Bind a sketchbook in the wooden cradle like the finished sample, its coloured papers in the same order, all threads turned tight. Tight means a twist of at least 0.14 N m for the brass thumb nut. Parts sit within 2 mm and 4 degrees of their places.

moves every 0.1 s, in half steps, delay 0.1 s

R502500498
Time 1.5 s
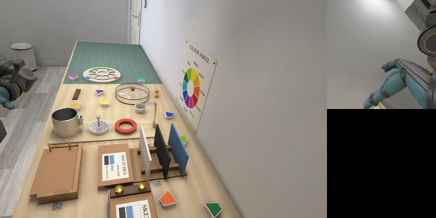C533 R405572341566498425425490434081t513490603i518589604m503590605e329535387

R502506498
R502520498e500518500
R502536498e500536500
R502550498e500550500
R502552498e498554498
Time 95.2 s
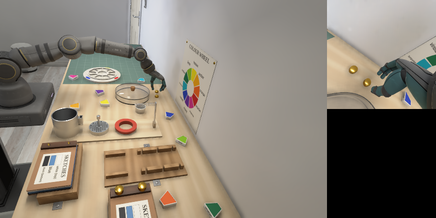C533 R504623494500600500600500500031t512518605i520561606m506561605e402573469

R504548506
R502542502t500505500i500496500m500497500
R500532500t500507500i500494500m500495500
R500520500i500494500
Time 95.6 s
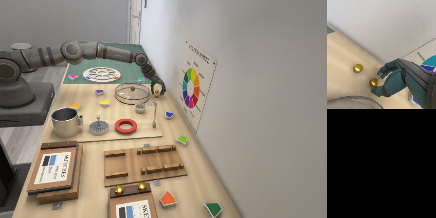C533 R504631495500600500600500498029t512518605i520561606m506560605e404579469

Rt500506500i500494500m500495500
Rt500506500i500494500m500495500
Rt500501499i500499499m500495500
Rt501505498i499497499m500499499
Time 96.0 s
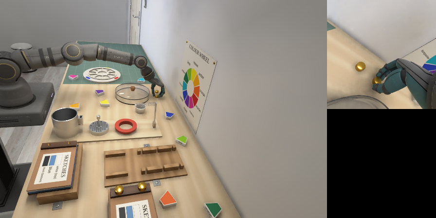C533 R504633495500600500600500498017t512525605i521554606m506555605e404580469

Rt501511496i499495498m499497498
R500500498t502516495i499493498m499496497
Rm500494498
Rt501514496
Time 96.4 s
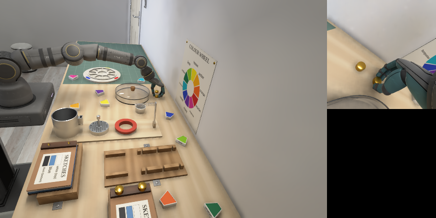C533 R504633495500600500600500498015t513526604i521553605m505554605e404580469

Rt501510498i499494499m500496499
Rt500503499i499498499m499498499
Rt500499500i500501500m499500500
Rt500499500i500502500m500501500
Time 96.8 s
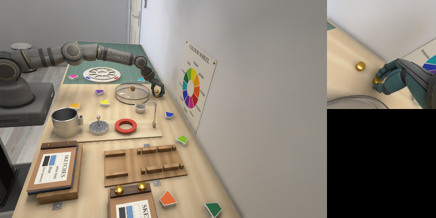C533 R504633495500600500600500498016t513526605i521553606m505554605e404580469

Rt500499500i500502500m500502500
Rt500498500i500503500m500503500
Rt500497500i500503500m500504500
Rt500497500i500503500m500503500
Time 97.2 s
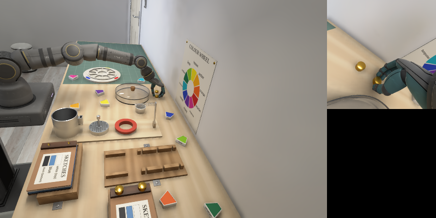C533 R504633495500600500600500498021t512523605i521557605m505557605e404580469

Rm500501500
Rt500498500
hold
R500500498i499500500
R500502498m500501500
R500502500
R500502500t500503500i500497500m501498500
